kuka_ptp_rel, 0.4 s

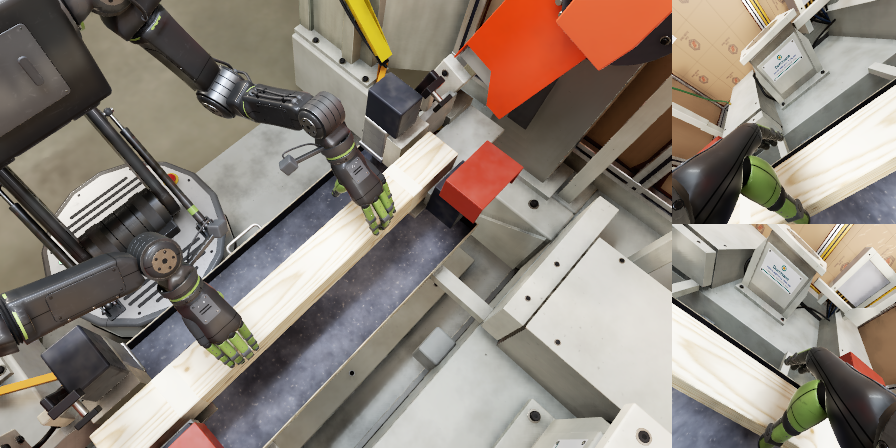R joints 83 11 -110 92 -139 69 -81, 505 23 643, 0 1 -100, 100 0 0, 96, tips 15 -12 123, 21 106 124, 4 106 125, -13 107 122, -28 104 102. L joints 14 19 11 103 22 -81 -6, 507 353 653, 5 1 -100, -100 0 -5, 96, tips 15 12 123, 21 -106 124, 4 -106 125, -12 -107 121, -28 -104 102. Torso joints 237. Camera 764 6 1526, -28 31 -91, 71 70 2

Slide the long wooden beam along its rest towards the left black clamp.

R: PTP_REL {A1 -1.01, A2 -0.39, A3 -0.58, A4 -1.09, A5 -0.95, A6 -0.76, A7 0.35}
L: PTP_REL {A1 0.44, A2 -0.94, A3 -1.92, A4 -2.50, A5 -1.78, A6 0.52, A7 0.66}
